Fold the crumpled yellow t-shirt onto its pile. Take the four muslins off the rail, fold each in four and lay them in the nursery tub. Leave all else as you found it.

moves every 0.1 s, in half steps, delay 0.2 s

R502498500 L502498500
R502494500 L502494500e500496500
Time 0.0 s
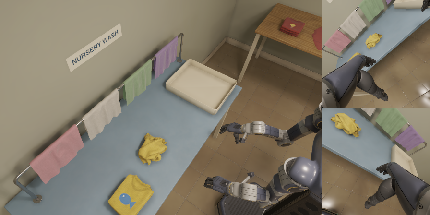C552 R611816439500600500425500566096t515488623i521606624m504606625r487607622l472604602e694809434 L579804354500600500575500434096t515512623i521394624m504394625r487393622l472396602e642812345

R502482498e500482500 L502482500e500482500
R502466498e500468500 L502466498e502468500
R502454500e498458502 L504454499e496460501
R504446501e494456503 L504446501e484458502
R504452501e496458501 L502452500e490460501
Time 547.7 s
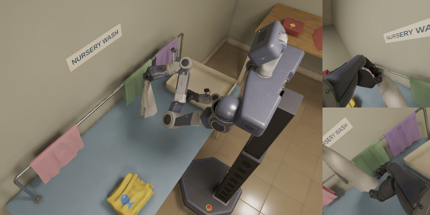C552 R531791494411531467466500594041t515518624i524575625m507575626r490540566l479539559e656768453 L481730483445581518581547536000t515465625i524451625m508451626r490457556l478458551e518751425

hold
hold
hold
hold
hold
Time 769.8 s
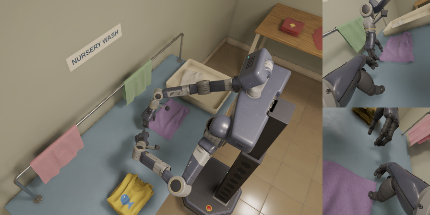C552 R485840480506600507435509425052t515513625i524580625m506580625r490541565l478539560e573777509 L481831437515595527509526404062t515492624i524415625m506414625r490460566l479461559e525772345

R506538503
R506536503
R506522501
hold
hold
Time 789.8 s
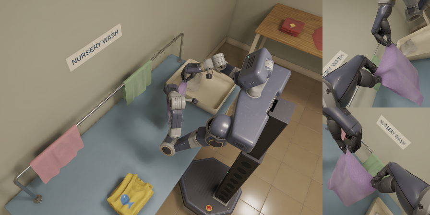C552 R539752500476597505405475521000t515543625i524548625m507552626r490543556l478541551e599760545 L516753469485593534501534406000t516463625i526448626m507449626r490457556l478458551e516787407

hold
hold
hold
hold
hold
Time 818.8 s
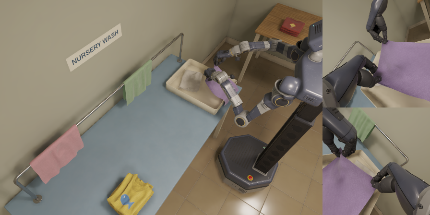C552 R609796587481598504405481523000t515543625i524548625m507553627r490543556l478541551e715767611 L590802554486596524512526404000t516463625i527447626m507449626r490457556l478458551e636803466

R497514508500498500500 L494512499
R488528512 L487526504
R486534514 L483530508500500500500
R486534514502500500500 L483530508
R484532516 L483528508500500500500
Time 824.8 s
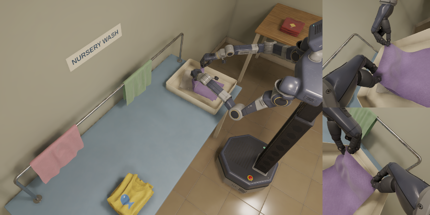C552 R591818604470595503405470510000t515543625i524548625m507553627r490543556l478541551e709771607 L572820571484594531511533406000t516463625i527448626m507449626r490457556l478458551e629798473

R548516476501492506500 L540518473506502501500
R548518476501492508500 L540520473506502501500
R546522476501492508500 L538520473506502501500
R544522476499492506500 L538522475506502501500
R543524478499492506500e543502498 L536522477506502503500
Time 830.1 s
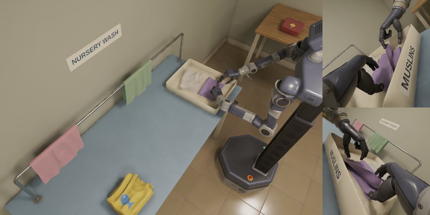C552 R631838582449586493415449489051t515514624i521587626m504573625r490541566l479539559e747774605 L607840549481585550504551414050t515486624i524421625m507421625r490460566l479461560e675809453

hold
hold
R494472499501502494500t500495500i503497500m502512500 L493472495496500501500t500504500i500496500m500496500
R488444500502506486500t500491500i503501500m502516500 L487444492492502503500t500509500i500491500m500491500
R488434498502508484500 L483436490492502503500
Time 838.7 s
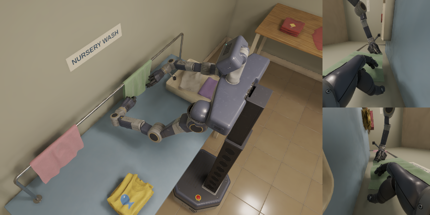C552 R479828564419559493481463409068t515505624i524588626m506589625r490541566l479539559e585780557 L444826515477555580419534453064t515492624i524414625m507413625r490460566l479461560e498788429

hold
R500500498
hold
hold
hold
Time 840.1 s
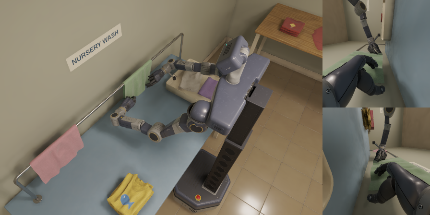C552 R479828565419559494480463409068t515505624i524588626m506589625r490541566l479539559e585780557 L445826515476555580419534453064t515492624i524414625m507413625r490460566l479461560e498788429

R500498500500486500500 L500496498500516500500i500505500m500505500
R501498496t500505500i500498500m500495500 L502496498t500496500i500505500m500505500
R503496494t500504500i500497500m500495500 Lt500496500i500505500m500505500
Rt500504500m500495500 L508496499t500496500i500505500m500505500
Rt500504500i500497500m500495500 Lt500496500i500505500m500505500
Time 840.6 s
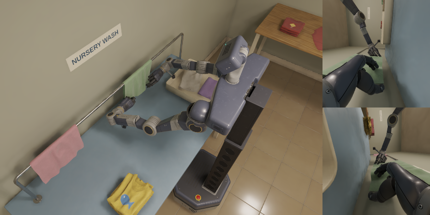C552 R479828564420559486489463408056t515512624i524586626m506582626r490541566l479539559e577776556 L444826515485555582414534461051t515487624i524421625m507420625r490460566l479461560e491779433

Rt500504500i500496500m500495500 L504498499t500496500i500505500m500505500
Rt500504500m500495500 Lt500496500i500505500m500505500
R501498496t500503500i500496500m500495500 Lt500496500i500505500m500505500
Rt500504500i500495500m500495500 Lt500496500i500505500m500505500
Rt500504500i500494500m500495500 Lt500495500i500505500m500505500
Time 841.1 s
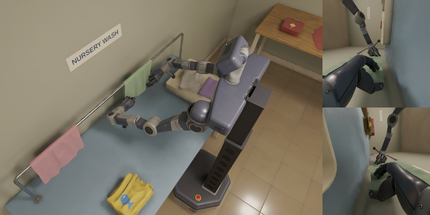C552 R479828564420559486489463408044t515518624i524580626m506574626r490541566l479539559e577776556 L445826515485555582414534461037t515481625i524429625m507428625r490460566l479461560e492780433

Rt500504500i500494500m500495500 Lt500495500i500505500m500505500
Rt500504500i500493500m500495500 Lt500495500i500505500m500506500
Rt500504500i500493500m500495500 Lt500495500i500505500m500506500
Rt500504500i500493500m500495500 Lt500495500i500505500m500506500
Rt500504500i500493500m500494500 Lt500495500i500505500m500506500
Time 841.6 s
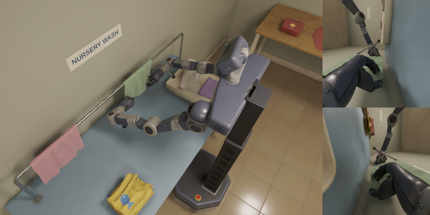C552 R479828564420559486489463408029t515524624i524570626m506566626r490541566l479539559e577776556 L445826515485555582414534461021t515474625i524437625m507437626r490460566l479461560e492780433

Rt500505500i500493500m500494500 Lt500495500i500505500m500506500
R505496497t500505500i500493500m500494500 L505496497t500495500i500506500m500506500
Rt500505500i500493500m500494500 L506494497t499495500i500506500m500506500
R505496497t500505500i500493500m500494500 Lt499494500i500506500m500506500
Rt500505500i500492499m500494499 Lt500494499i500506499m500506499
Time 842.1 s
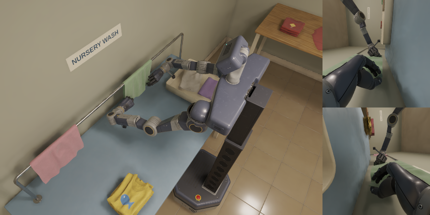C552 R479828564420559486489463408012t515531625i524559626m506557626r490541566l479539559e577776556 L445826515485555582414534461005t515466625i524446626m507447626r490460566l479461560e492780433

Rt500505500i500492499m500494500 Lt500494499i500506498m500505499
Rt500505500i500493499m500495500 Lt500493500
Rt500505500i500495499m500496500 Lt500494499i499502500m499504498
Rt500506500 Lt501487496i498505499m498509496r500500498l500500498
Rt500508499m500497499 Lt502480492i497509497m498513494r500500497l501500497
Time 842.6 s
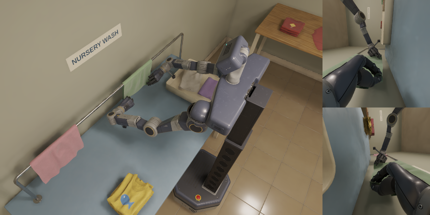C552 R479828564420559486489463408000t515536625i524549625m506549626r490541566l479539559e578777556 L445826515485555582414534461000t515463626i525451625m507449627r490460566l479461560e492781433

Ri499498499 Lt502479492i497510496m498513494r500500497
Rt500512496i498494498m499493496r500500499l500500499 Lr500500497l501499497
Rt501518493i497491496m499490494r500500497l500500497 Lr500500497
Rt501521492i496490496m499488494 Lr500500497l500500498
Rt501521492m499489494r500500497l501501497 Lr500500497l500500498
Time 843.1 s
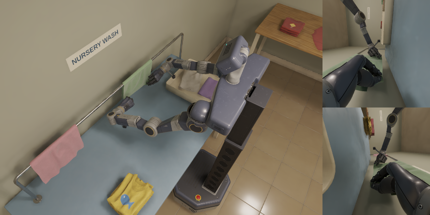C552 R479828564420559486489463408000t516539625i525548625m506550627r490541564l479539558e578777556 L445826515485555582414534461000t515462625i524454624m505451627r490460562l479460556e492781433

Rr500500497 Ll500500498
Rl501501498 Lr500499497l500499498
Rr500500497l500500498 Ll500499498
Rl500500498
Rr500501497l500500498 Lt501482494i498504499m500508495
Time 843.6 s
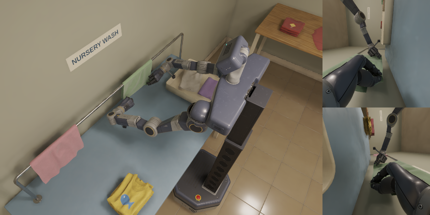C552 R479828564420559486489463408000t516538625i524547625m507550627r490541560l479540554e578777556 L445826515485555582414534461000t515462625i524454624m505451627r490459558l479459552e492781433

Rl500501498 L503498496t500500499i502488503m502491500r500501502l500500502
L503498494t500522500i503470503m501474500r500501506l500501503
Rr499501499l500501499 L503496492t500532499i500465501m500464499r500500505l500502506
Li498471498r500500503
Rr500501499 L505498495r500500502l501501504
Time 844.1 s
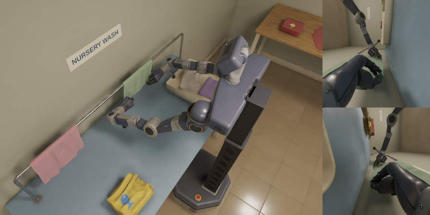C552 R479828564420559486489463408000t516538625i524547625m507550627r490542557l478541552e578777556 L445826515485555582414534461037t515480625i526428628m507427627r491460562l478460555e492781432

Rr500501499 L505498495i499493499r500500502
L503498494r500500502
L503498494m500499500r499500502
L503496494
hold
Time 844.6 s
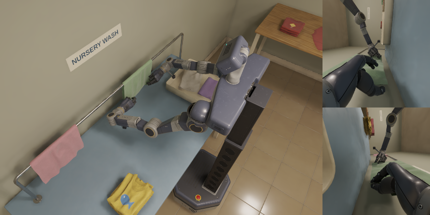C552 R479828564420559486489463408000t516538625i524547625m507550627r490543556l478542551e578777556 L445826514485555582414534461066t515494624i524412626m506413626r490460565l479461559e493782432

L503498494
L505498495
hold
hold
hold
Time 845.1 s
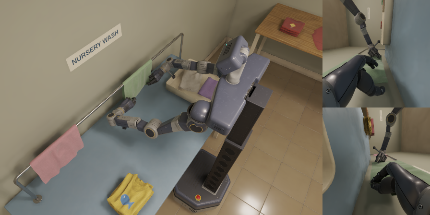C552 R479828564420559486489463408000t516538625i524547625m507550627r490543556l478542551e578777556 L445826513485555582414534461067t515494624i524412626m506412626r490460566l479461559e493782431

hold
hold
hold
hold
hold
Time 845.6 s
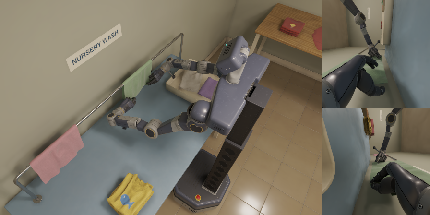C552 R479828564420559486489463408000t516538625i524547625m507550627r490543556l478542551e578777556 L445826513485555582414534461067t515494624i524412626m506412626r490460566l479461559e493782431

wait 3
L500502502503498508500
L497506506506498517500
L497508506505496521500
L497508506505496519500
L500504502503498510500
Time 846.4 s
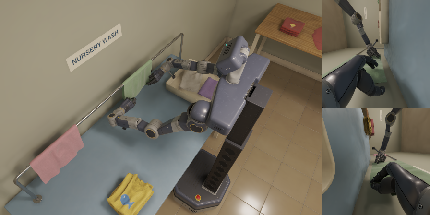C552 R479828564420559486489463408000t516538625i524547625m507550627r490543556l478542551e578777556 L444827514478550583412526461067t515494624i524412626m506412626r490460566l479461559e495785430

L502498500501500504500
L502498498
hold
hold
Lt500498501m500501500
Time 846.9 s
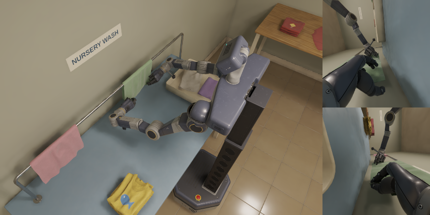C552 R479828564420559486489463408000t516538625i524547625m507550627r490543556l478542551e578777556 L443828515475548584411522460067t515494624i524412626m506412626r490460566l479461559e495785430

Lt500494501i500504500m500505500
Lt500494500
L504498499t500497500i500504500m500505500
Lt500497500i500504500m500505500
Lt500497500i500504500m500505500
Lt500497500i500505500m500505500
Lt500496500i500505500m500506500
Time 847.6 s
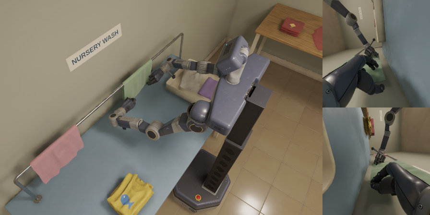C552 R479828564420559486489463408000t516538625i524547625m507550627r490543556l478542551e578777556 L443828515475548584411522460054t515488625i524418626m506420626r490460566l479461559e495785430

Lt500496500i500505500m500506500
Lt500496500i500506500m500506500
Lt500496500i500506500m500506500
Lt500496500i500506500m500506500
Lt500495500i500506500m500506500
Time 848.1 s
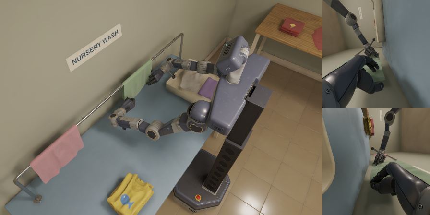C552 R479828564420559486489463408000t516538625i524547625m507550627r490543556l478542551e578777556 L443828515475548584411523460039t515482625i524426626m506429626r490460566l479461559e495785430

Lt500495500i500506500m500506500
Lt500495500i500506500m500506500
Lt500494500i500506500m500506500
Lt500494500i500506500m500506500
Lt500494500i500506500m500506500
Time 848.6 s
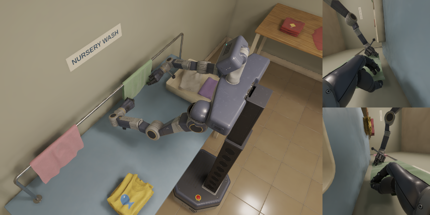C552 R479828564420559486489463408000t516538625i524547625m507550627r490543556l478542551e578777556 L443828515475548584411523460023t515475625i524436626m506439626r490460566l479461559e495785430

Lt500494500i500507500m500506500
Lt499494499i500507499m500506499
Lt499494499i500507499m500506499
Lt500495500i500506500m500506500
Lt500496500i500505500
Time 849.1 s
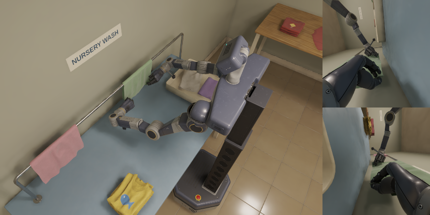C552 R479828564420559486489463408000t516538625i524547625m507550627r490543556l478542551e578777556 L443828515475548584411522460003t515465624i524446625m506448625r490460566l479461559e495785430

Lt500495500i499505499
Lt500493500
Lt501495499m500504498
Lt501488496i498505498m499507496r500499499l500499499
Lt502481493i497508497m499510494r500500497l500500497
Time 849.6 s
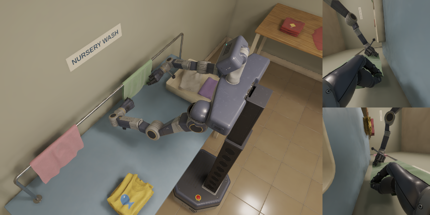C552 R479828564420559486489463408000t516538625i524547625m507550627r490543556l478542551e578777556 L443828515475548584411522460000t514464626i524452625m506450627r490460566l479461559e495785430

Lt503478492i497509496m499511494l501500497
Li497509496r500500497l501500497
Lr500500497l501499497
hold
L504498501r500499497l500500498
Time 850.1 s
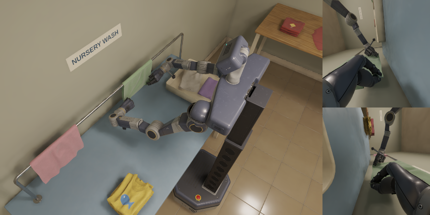C552 R479828564420559486489463408000t516538625i524547625m507550627r490543556l478542551e578777556 L443828515475548584411523460000t514462625i524454624m508451626r490460562l479461556e495785430

Ll500500498
Lr500499497l500500498
Ll500499498
L504496499r500499498
Ll500499499
L504498499r500499499l500499499
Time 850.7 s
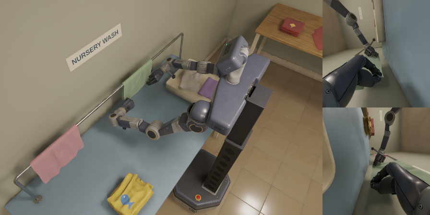C552 R479828564420559486489463408000t516538625i524547625m507550627r490543556l478542551e578777556 L443828515475548584411523460000t514462625i524454624m508451626r490459557l478460552e496785430

Lr500498499
hold
hold
R516488490500504498500 L516488490499494494500
R529478480498510498500e582538507 L531476480495488489500
R538470475498512498500 L540470473496486487500
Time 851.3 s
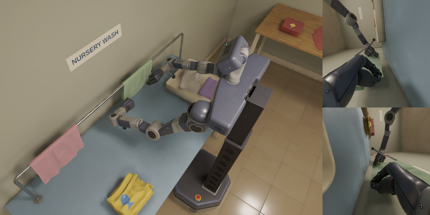C552 R480827563421559487487463408000t516538625i524547625m507550627r490543556l478542551e582778557 L444827515474549583412524459000t514462625i524454624m508451626r490457556l478459551e498788428

R540466473498514498500 L545466470496486485500
R541466469496514497500 L545464470494484483500
R539466469496514497500 L544464472495484481500
R538464471496514497500e566514489 L545464470495484481500
R541464469496514497500 L545464470495484481500
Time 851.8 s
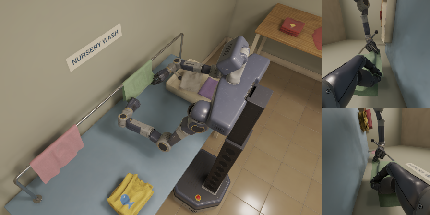C552 R491819557421562496474462411000t516538625i524547625m507550627r490543556l478542551e606787555 L456819507470558576424534445000t514462625i524454624m508451627r490457556l478459551e514802418

R536470473498512498500 L538470475496488485500
R518482486 L520484487499494492500
hold
hold
hold
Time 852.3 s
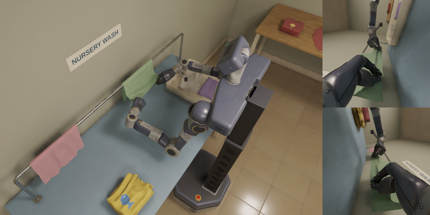C552 R498813552422563502466461415000t516538625i524547625m507550627r490543556l478542551e617789552 L464813502470563572433540437000t514462625i524454624m508451627r490457556l478459551e523806415

hold
hold
L503498496
hold
hold
